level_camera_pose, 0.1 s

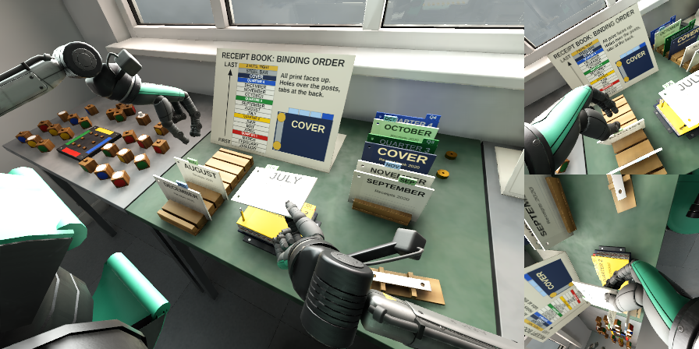R 11 357 268, -28 6 96, 11 99 -3, 0, tips 15 39 124, 24 53 125, 7 53 125, -10 43 56, -22 41 51. L -197 290 445, 20 97 -15, -51 -3 -86, 15, tips 15 -32 124, 24 -61 125, 7 -62 126, -10 -40 66, -21 -39 60. Base. Head 38 36. Camera 1241, -8 69 71, 99 12 0
R503589317472506596511599497000t500500500i500500500m500500500r500500500l500500500 L451572361520597485449497414015t500500500i500500500m500500500r500500500l500500500 B500500500 E500500

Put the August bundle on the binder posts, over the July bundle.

R503595317472508596510599495001t503521491i497490496m499490495l501500501 L446582361522597488450500413014t499500499r501501500
